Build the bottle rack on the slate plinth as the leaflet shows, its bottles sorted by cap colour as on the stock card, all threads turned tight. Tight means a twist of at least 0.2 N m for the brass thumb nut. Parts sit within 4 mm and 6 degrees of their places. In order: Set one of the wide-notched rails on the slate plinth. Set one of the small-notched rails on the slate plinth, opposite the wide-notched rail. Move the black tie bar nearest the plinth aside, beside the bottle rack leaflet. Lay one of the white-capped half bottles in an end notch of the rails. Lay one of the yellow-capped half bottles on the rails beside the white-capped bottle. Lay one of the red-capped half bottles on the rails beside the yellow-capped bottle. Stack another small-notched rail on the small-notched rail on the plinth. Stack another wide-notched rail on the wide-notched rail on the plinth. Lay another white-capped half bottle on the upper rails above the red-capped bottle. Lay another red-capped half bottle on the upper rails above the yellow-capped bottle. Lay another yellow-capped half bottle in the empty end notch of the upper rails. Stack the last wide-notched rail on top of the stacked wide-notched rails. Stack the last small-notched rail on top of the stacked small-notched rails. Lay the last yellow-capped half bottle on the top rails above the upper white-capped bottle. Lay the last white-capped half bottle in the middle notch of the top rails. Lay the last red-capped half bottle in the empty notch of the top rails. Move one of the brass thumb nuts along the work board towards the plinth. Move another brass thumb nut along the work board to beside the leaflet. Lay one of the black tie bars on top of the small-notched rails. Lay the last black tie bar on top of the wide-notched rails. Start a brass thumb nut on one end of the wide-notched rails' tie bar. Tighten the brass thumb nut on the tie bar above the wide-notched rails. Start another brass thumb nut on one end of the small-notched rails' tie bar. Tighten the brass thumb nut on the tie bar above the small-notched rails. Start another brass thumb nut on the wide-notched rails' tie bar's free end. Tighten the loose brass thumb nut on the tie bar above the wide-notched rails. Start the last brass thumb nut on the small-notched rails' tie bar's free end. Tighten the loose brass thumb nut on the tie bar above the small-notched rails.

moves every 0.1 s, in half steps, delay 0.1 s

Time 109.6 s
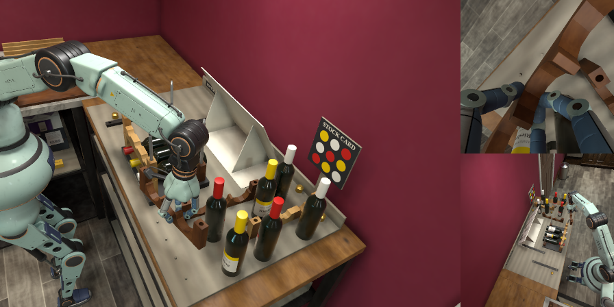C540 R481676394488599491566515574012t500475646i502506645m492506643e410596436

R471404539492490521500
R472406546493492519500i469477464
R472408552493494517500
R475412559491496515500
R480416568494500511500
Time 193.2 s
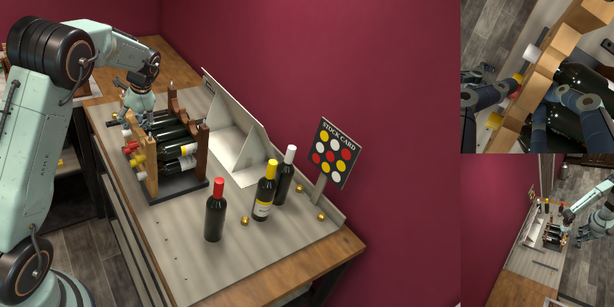C540 R442663468485598516585504552053t500454647i524516647m476516647e432566380

R509460493t500472500i534518499m465519499
R523446485498502500500t500484500m477512499
R540442476498504502500t500496500
R568456466495508505500t500504499
R590476457494508511500i502501500
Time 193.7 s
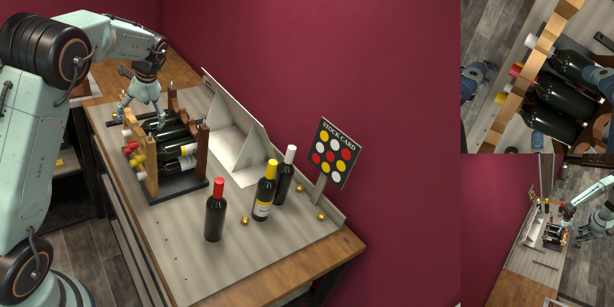C540 R451650462484598515587507549120t500429647i558533646m442534647e434563375

R602488455497506518500
R604490456501504520500t500501500
R606488456507500521500
R607488460513494522500
R606490468519490519500
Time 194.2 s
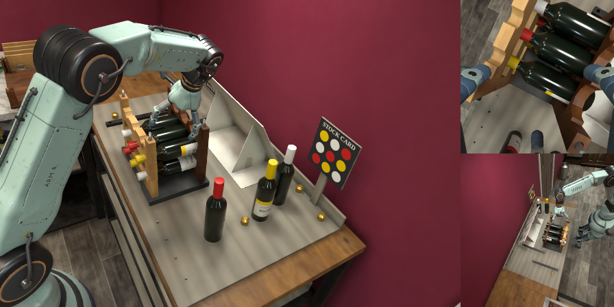C540 R479646451466592518584522549120t500432646i559534647m442534647e449567372

R611490475528486517500
R613492479535484512500
R612494483539484508500
R610496483542486505500
R610500481544486501500
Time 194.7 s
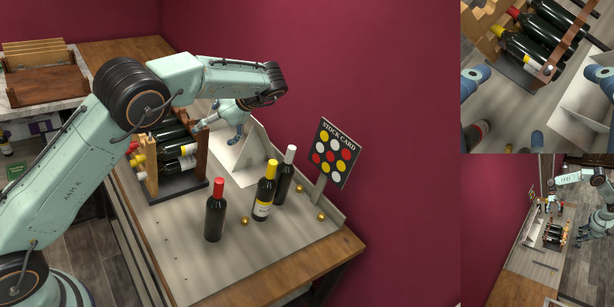C540 R509644446452579540574512566120t500432646i559534647m442534647e470580370

R611504475549488500500
R608510468551492500500
R602520457548500504500
R592532446543504509500
R579546437538510516500
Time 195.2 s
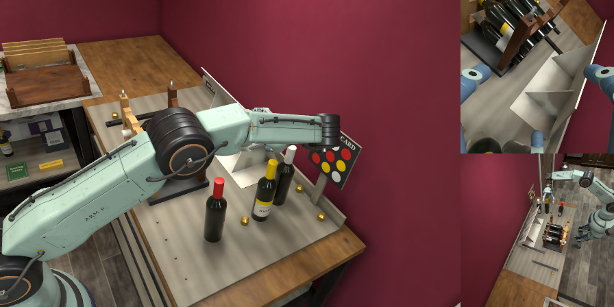C540 R539648435448551568572483568120t500432646i559534647m442534647e490600362

R569558434533514521500
R565570433530518525500
R558578438529520525500
R548586441525520524500
R538592441522520526500
